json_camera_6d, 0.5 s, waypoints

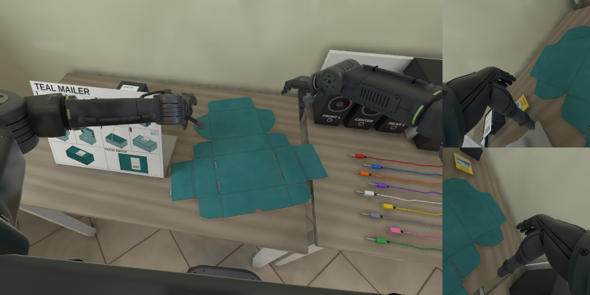R 245 -160 708, 4 48 88, -48 -76 44, 81, tips 13 -10 103, 18 89 104, 3 90 105, -11 90 102, -24 88 86. L -106 -109 689, -11 36 92, -25 89 -38, 81, tips 13 10 103, 18 -89 104, 3 -90 105, -11 -90 102, -24 -88 86. Base. Head 5 55. Camera 1484, 0 -56 -83
{"right": {"position": [0.245, -0.160, 0.708], "rotation": [-0.875, 0.442, -0.195, -0.481, -0.761, 0.435], "gripper": 0.081, "thumb": [0.013, -0.010, 0.103], "index": [0.018, 0.089, 0.104], "middle": [0.003, 0.090, 0.105], "ring": [-0.011, 0.090, 0.102], "little": [-0.024, 0.088, 0.086]}, "left": {"position": [-0.106, -0.109, 0.689], "rotation": [0.961, 0.278, 0.006, -0.254, 0.889, -0.382], "gripper": 0.081, "thumb": [0.013, 0.010, 0.103], "index": [0.018, -0.089, 0.104], "middle": [0.003, -0.090, 0.105], "ring": [-0.011, -0.090, 0.102], "little": [-0.024, -0.088, 0.086]}, "base": [0.000, 0.000, 0.000], "head": [0.091, 0.968]}

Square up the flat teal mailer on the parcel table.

{"right": {"position": [0.263, -0.159, 0.722], "rotation": [-0.840, 0.518, -0.160, -0.541, -0.783, 0.306], "gripper": 0.081, "thumb": [0.013, -0.010, 0.103], "index": [0.018, 0.089, 0.104], "middle": [0.003, 0.090, 0.105], "ring": [-0.011, 0.090, 0.102], "little": [-0.024, 0.088, 0.086]}, "left": {"position": [-0.107, -0.109, 0.689], "rotation": [0.961, 0.275, -0.005, -0.256, 0.888, -0.382], "gripper": 0.081, "thumb": [0.013, 0.010, 0.103], "index": [0.018, -0.089, 0.104], "middle": [0.003, -0.090, 0.105], "ring": [-0.011, -0.090, 0.102], "little": [-0.024, -0.088, 0.086]}, "base": [0.000, 0.000, 0.000], "head": [0.091, 0.968]}
